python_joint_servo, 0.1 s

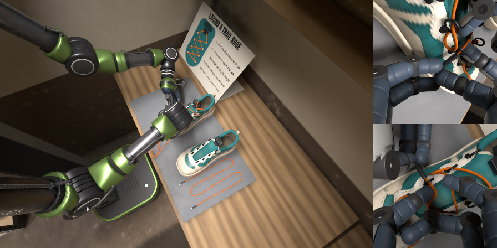R joints -13 0 96 34 -97 29, 499 -32 101, 48 32 -81, 84 -43 33, 0, tips 0 -9 144, 12 17 147, -12 -21 97. L joints -4 20 54 66 -111 43, 501 14 78, -8 -62 -78, -68 -54 50, 0, tips 0 8 128, 12 -1 130, -12 -1 129. Torso joints 743. Base. Camera 356 -367 800, 19 36 -91, 88 -47 0
right.servo_j([-0.230, -0.009, 1.682, 0.587, -1.700, 0.505])
right.gripper.move(0.000)
right.move_thumb(0.000, -0.009, 0.144)
right.move_index(0.012, 0.017, 0.147)
right.move_middle(-0.012, -0.021, 0.097)
left.servo_j([-0.062, 0.353, 0.947, 1.145, -1.930, 0.745])
left.gripper.move(0.000)
left.move_thumb(0.000, 0.008, 0.128)
left.move_index(0.012, -0.001, 0.130)
left.move_middle(-0.012, -0.001, 0.129)
torso.move(0.743)
base.move(0.000, 0.000, 0.000)

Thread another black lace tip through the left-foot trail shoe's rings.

right.servo_j([-0.231, -0.010, 1.682, 0.586, -1.696, 0.505])
right.move_thumb(0.000, -0.013, 0.143)
right.move_index(0.012, 0.018, 0.147)
right.move_middle(-0.012, -0.022, 0.097)
left.servo_j([-0.062, 0.349, 0.955, 1.145, -1.931, 0.748])
left.move_thumb(0.000, 0.007, 0.127)
left.move_index(0.012, 0.001, 0.129)
left.move_middle(-0.012, 0.001, 0.129)
